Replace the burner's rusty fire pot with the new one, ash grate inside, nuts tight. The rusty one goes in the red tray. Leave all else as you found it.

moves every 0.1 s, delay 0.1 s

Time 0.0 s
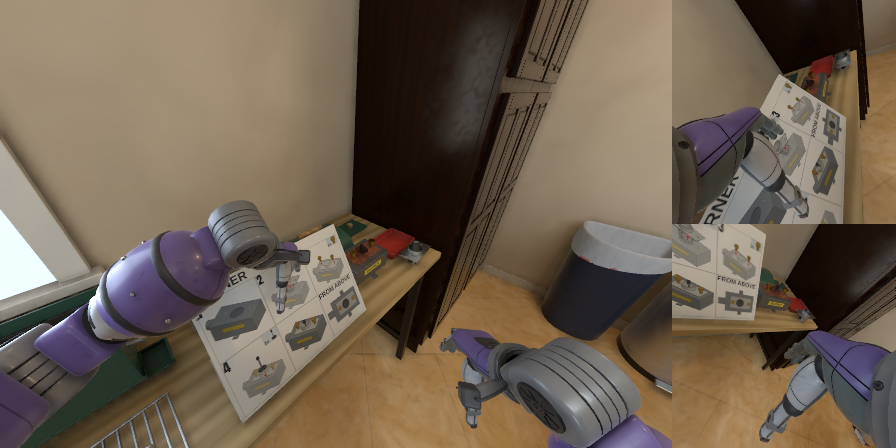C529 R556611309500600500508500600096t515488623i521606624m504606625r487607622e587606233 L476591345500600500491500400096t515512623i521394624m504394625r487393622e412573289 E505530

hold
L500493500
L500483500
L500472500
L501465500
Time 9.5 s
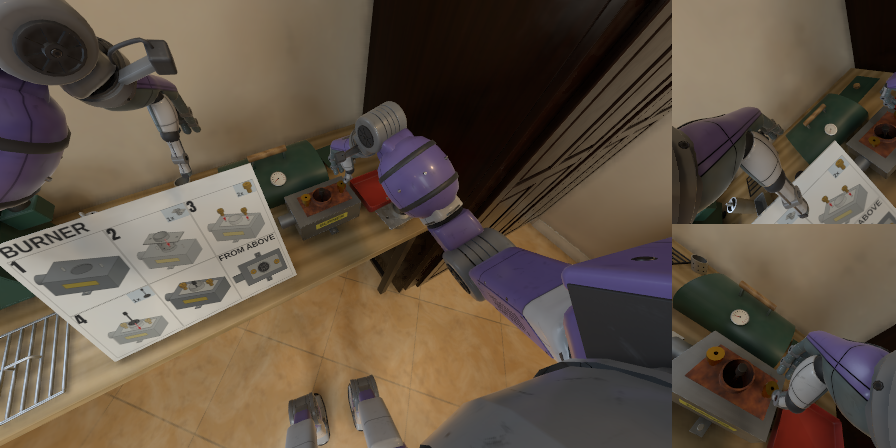C555 R506612368500600500453500588022t516530623i523567624m506567624r490540565e562590293 L440564334500600500525500403096t515512623i521394624m504394625r487393622e397554266 E486556

Rr500500501
hold
hold
R500510500
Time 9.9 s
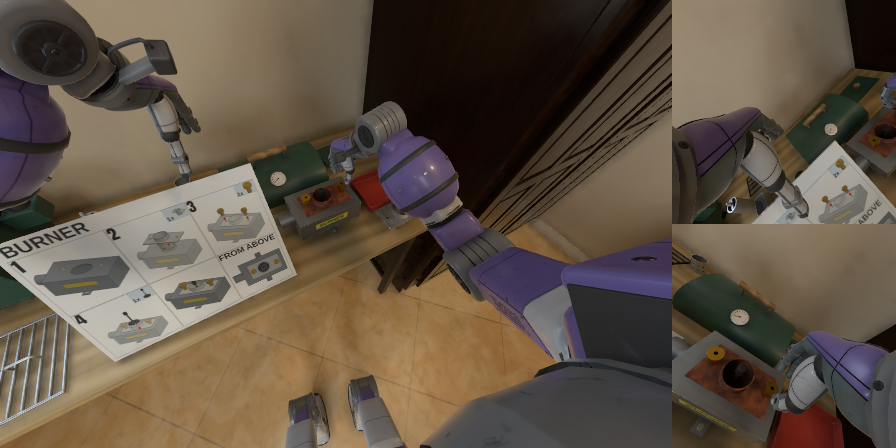C555 R506612368500600500453500588033t515523624i524571625m506571626r490540566e562590293 L440564334500600500525500403096t515512623i521394624m504394625r487393622e397554266 E486556

R501519500
R500522500
R499518501
R496512506
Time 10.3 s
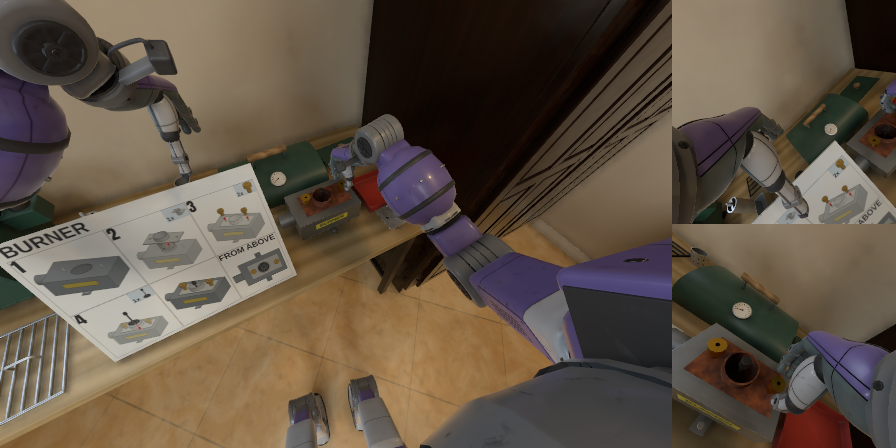C555 R506619368500600500453500588033t515523624i524571625m506571626r490540566e562592291 L440564334500600500525500403096t515512623i521394624m504394625r487393622e397554266 E486556

R494504512
R498499513
R503499510
R504500510
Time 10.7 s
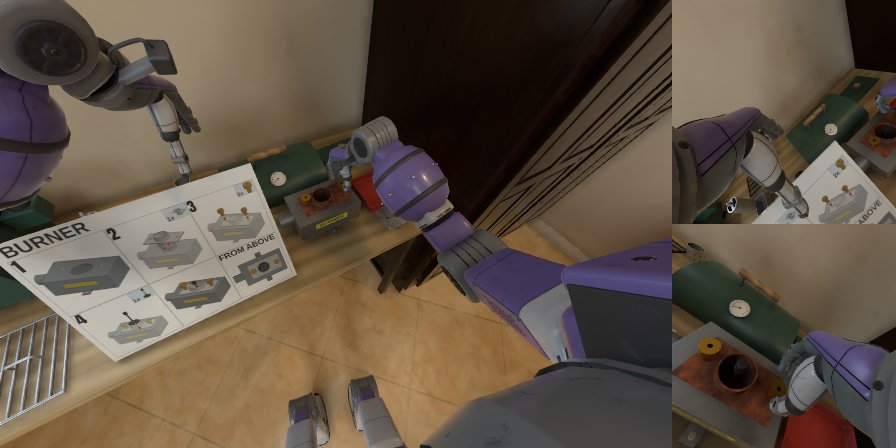C555 R505621372500600500453500588039t514517625i524571625m506571626r490540566e560591292 L440564334500600500525500403096t515512623i521394624m504394625r487393622e397554267 E486556

R502500511t501507499
R497499511t501508499
R492498510t502509499
R488499506t503510499
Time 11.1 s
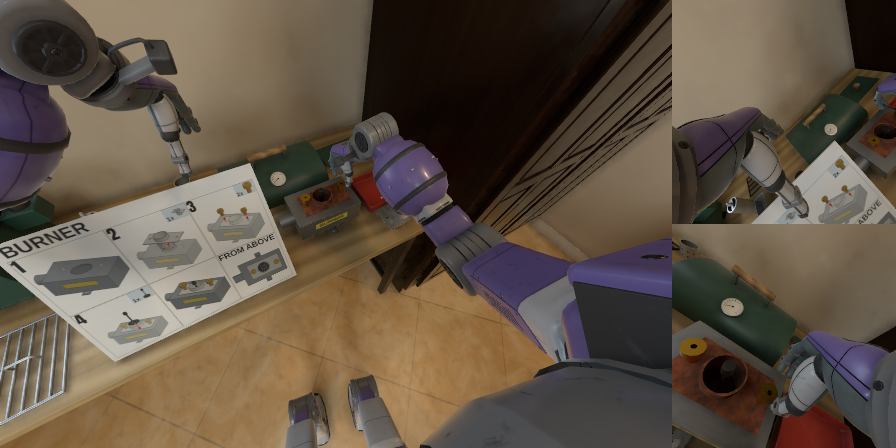C555 R505621376500600500453500588038t512518625i524571625m506571626r490540566e559590294 L440564334500600500525500403096t515512623i521394624m504394625r487393622e397554266 E486556

R486499501t506510499
R486499495
R488500490t509503500
R494501486t509497501
